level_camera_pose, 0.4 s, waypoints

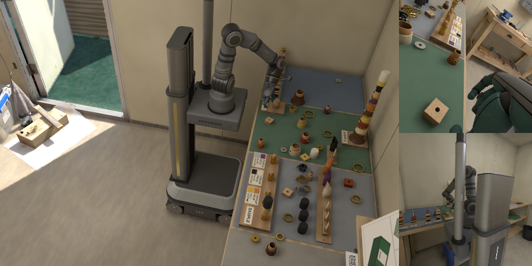R 369 1228 1455, 14 98 -12, -62 0 -78, 28, tips 13 11 91, 13 68 92, 6 36 62. Base. Camera 1318, 0 70 71, 100 -1 0
R592807614514598488438500422028t500500500i500500500m500500500 B500500500

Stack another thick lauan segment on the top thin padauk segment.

R591819608513598489436500424029
